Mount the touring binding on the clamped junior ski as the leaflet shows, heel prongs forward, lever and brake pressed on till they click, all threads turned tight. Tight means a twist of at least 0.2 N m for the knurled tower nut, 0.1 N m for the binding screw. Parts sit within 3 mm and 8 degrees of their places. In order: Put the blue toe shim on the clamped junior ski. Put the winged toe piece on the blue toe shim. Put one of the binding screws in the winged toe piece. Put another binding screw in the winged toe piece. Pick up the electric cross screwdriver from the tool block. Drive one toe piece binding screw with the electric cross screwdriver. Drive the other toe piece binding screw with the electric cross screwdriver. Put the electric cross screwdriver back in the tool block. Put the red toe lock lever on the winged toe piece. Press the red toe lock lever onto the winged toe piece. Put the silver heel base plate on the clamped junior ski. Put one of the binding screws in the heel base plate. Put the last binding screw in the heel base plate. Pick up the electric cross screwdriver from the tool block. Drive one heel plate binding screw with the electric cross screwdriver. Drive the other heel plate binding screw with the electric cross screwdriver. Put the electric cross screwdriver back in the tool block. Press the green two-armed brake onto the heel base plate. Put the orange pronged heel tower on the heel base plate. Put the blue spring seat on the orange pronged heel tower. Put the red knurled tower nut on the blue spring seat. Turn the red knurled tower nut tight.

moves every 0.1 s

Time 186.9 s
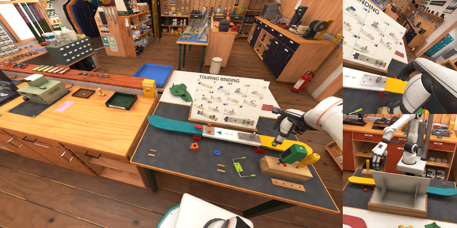C545 R627622338504600501558497581083t521509677i534612678m509615678r486557593l470556585e539533238

R503478475500489501500t500512500i500495500m500495500
R505479475499488502500t500511500i500497500m500496500
R508479475499488502500t500511500
R510480475499489502500t500502500i500497500m500496500l500500499
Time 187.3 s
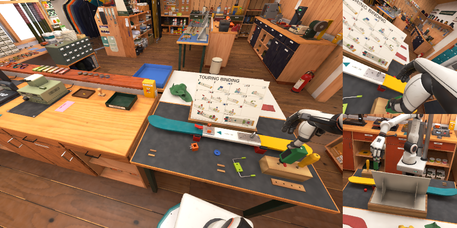C545 R629613327503600502543497590066t522522677i534609678m509609678r486557593l470556585e534534236

R513483475498489502500t501513498i499492499m500491498r500501497l501500497
R515488477498489502500t500502500i500499500m501500500r500500501l501500500
R515499482498492501500t500510499i500497499m500497499r500500499l501500499
R513509488498495501500t499496501i501505501m500505501r500500502l500500502
